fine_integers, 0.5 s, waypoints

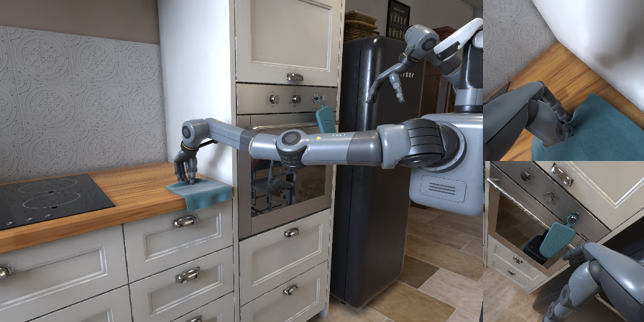R 341 -131 1217, 0 0 -100, 100 0 0, 96, tips 17 -13 122, 29 106 123, 6 107 125, -18 107 121. L 751 495 926, -3 -2 -100, -100 -4 3, 2, tips 16 -27 123, 23 -44 122, 6 -46 124, -13 -47 121. Camera -194 946 1201, 79 -58 -19, -60 -80 -1
34132,-13148,121680,-22203,-22225,-27,9600,1684,-1269,12194,2906,10596,12350,560,10699,12461,-1797,10678,12108,75138,49491,92637,22319,-21530,-117,158,1641,-2680,12346,2319,-4361,12232,560,-4615,12356,-1258,-4724,12085

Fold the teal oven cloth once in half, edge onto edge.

34326,-13053,121631,-22204,-22217,1,9600,1682,-1267,12195,2905,10593,12351,560,10697,12462,-1797,10676,12109,75558,49567,92641,22452,-21682,241,0,1843,-4300,11943,2340,-4013,12043,560,-4441,12274,-1294,-4719,12089
